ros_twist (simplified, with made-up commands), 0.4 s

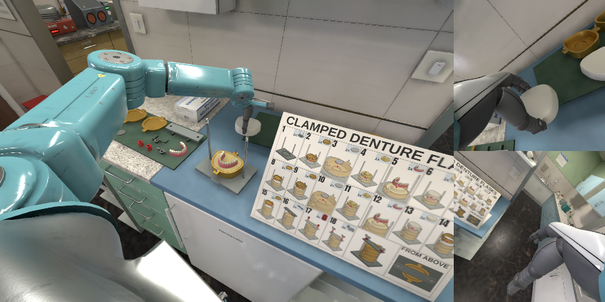R 251 -467 434, 0 0 -100, 100 1 0, 96, tips 15 -12 123, 21 106 124, 4 106 125. L 606 380 97, 1 0 -100, -87 -49 -1, 74, tips 15 -5 125, 24 -92 125, 6 -96 126. Base. Head 40 44. Camera 109 53 527, 55 46 -70, 64 -77 0

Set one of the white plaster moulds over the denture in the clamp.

right_twist: {linear: {x: 0.000, y: 0.000, z: 0.000}, angular: {x: 0.00, y: 0.00, z: 0.00}}
right_gripper: {position: 0.096}
right_thumb: {thumb_x: 0.000, thumb_y: 0.000, thumb_z: 0.000}
right_index: {index_x: 0.000, index_y: 0.000, index_z: 0.000}
right_middle: {middle_x: 0.000, middle_y: 0.000, middle_z: 0.000}
left_twist: {linear: {x: -0.206, y: -0.021, z: 0.041}, angular: {x: -0.01, y: -0.01, z: -0.21}}
left_gripper: {position: 0.059}
left_thumb: {thumb_x: 0.000, thumb_y: 0.000, thumb_z: 0.000}
left_index: {index_x: 0.000, index_y: 0.000, index_z: 0.000}
left_middle: {middle_x: 0.000, middle_y: 0.000, middle_z: 0.000}
cmd_vel: {linear: {x: 0.000, y: 0.000}, angular: {z: 0.000}}
head: {pan: 0.00, tilt: 0.00}
